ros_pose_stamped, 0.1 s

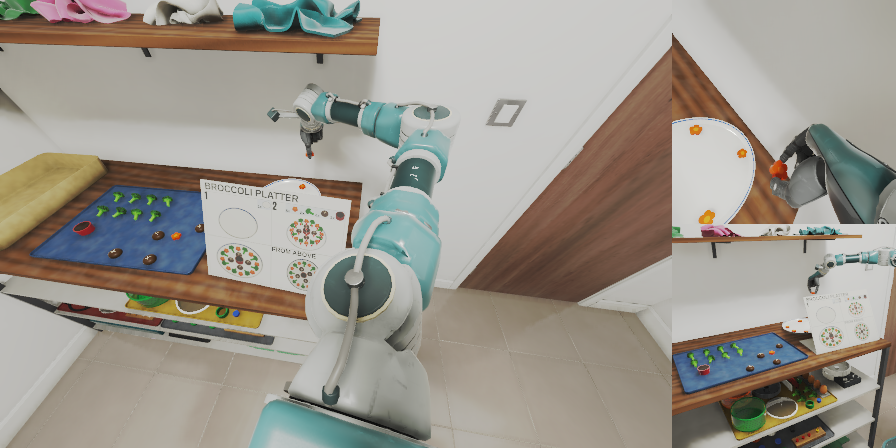R 336 -756 222, -1 -1 -100, 40 -92 1, 13, tips 16 27 124, 16 66 125, 7 44 66, -10 42 59, -22 41 53. Base. Head -76 48. Camera 69 -84 641, 16 -65 -75, -97 -24 0
pose: {position: {x: 0.3361, y: -0.7559, z: 0.2215}, orientation: {x: 0.979, y: 0.204, z: -0.003, w: 0.004}}
gripper: {position: 0.0132}
thumb: {thumb_x: 0.0155, thumb_y: 0.0272, thumb_z: 0.1242}
index: {index_x: 0.0157, index_y: 0.0665, index_z: 0.1254}
middle: {middle_x: 0.0065, middle_y: 0.0443, middle_z: 0.0658}
ring: {ring_x: -0.0100, ring_y: 0.0422, ring_z: 0.0588}
little: {little_x: -0.0216, little_y: 0.0406, little_z: 0.0533}
base: {forward: 0.0000, left: 0.0000, turn_left: 0.000}
head: {pan: -1.325, tilt: 0.837}

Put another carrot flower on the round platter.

pose: {position: {x: 0.3350, y: -0.7557, z: 0.1867}, orientation: {x: 0.979, y: 0.204, z: -0.005, w: 0.002}}
gripper: {position: 0.0000}
thumb: {thumb_x: 0.0161, thumb_y: 0.0322, thumb_z: 0.1230}
index: {index_x: 0.0163, index_y: 0.0615, index_z: 0.1242}
middle: {middle_x: 0.0066, middle_y: 0.0443, middle_z: 0.0668}
ring: {ring_x: -0.0101, ring_y: 0.0422, ring_z: 0.0581}
little: {little_x: -0.0212, little_y: 0.0406, little_z: 0.0534}
base: {forward: 0.0002, left: 0.0000, turn_left: 0.000}
